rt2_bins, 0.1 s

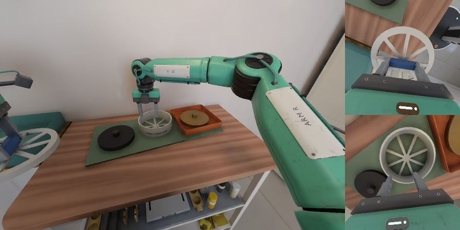R 670 -20 106, -1 -1 -100, -22 -98 1, 60. L 454 329 189, 0 -1 -100, -96 -29 0, 66. Base. Camera 143 -18 419, 83 -18 -52, -21 -98 0

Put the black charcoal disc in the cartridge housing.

0 125 150 128 128 128 128 117 128 128 128 128 128 128 123 128 128 128
